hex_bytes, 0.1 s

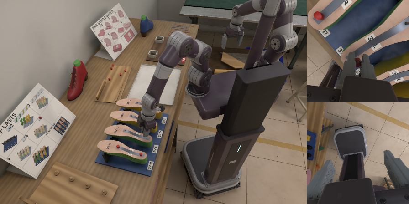R 455 835 1204, 0 100 0, 97 0 25, 94. L -85 950 634, -18 98 -9, -46 0 89, 13. Base. Camera 1946, -3 75 66, 100 4 0

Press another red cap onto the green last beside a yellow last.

8008008008008008000008007D080D8067FB7E3FFF800800800
